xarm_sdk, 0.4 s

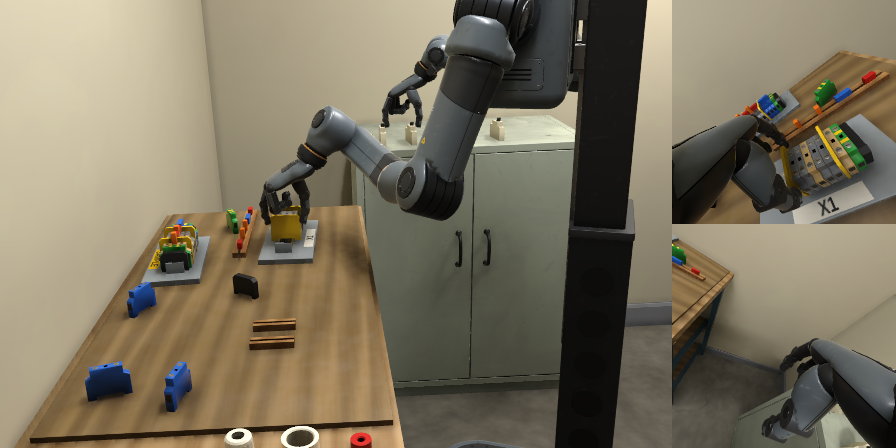R 418 -481 172, 0 -1 -100, 100 0 0, 47, tips 16 3 123, 27 89 125, 6 44 75, -13 40 67. L 514 100 76, 1 0 -100, -89 -45 -1, 38, tips 15 -10 123, 27 -85 125, 6 -45 64, -14 -43 57. Base. Camera -105 1371 546, 35 -88 -33, -93 -35 -5
right.set_servo_cartesian([417.6, -480.7, 172.2, 179.7, 0.7, 90.3])
right.set_gripper_position(415)
right.move_thumb(16.4, 3.0, 123.4)
right.move_index(27.4, 89.1, 125.1)
right.move_middle(5.6, 43.6, 75.2)
right.move_ring(-13.1, 39.9, 66.9)
left.set_servo_cartesian([514.3, 100.3, 75.5, -179.5, -0.1, -63.1])
left.set_gripper_position(335)
left.move_thumb(15.3, -10.4, 123.4)
left.move_index(27.0, -84.7, 125.0)
left.move_middle(5.6, -44.9, 63.7)
left.move_ring(-13.6, -42.9, 56.6)
base.move(0.0, 0.0, 0.0)

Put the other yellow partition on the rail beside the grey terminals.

right.set_servo_cartesian([418.2, -480.8, 171.9, 179.8, 0.7, 90.3])
right.set_gripper_position(413)
right.move_thumb(16.3, 3.3, 123.5)
right.move_index(27.5, 88.9, 125.1)
right.move_middle(5.6, 43.6, 75.3)
right.move_ring(-13.3, 39.9, 67.1)
left.set_servo_cartesian([514.2, 100.2, 82.9, -179.5, -0.1, -63.0])
left.set_gripper_position(364)
left.move_thumb(15.1, -7.5, 123.4)
left.move_index(27.1, -86.9, 125.0)
left.move_middle(5.6, -45.0, 63.7)
left.move_ring(-13.5, -43.0, 56.6)
base.move(-0.1, 0.0, 0.0)
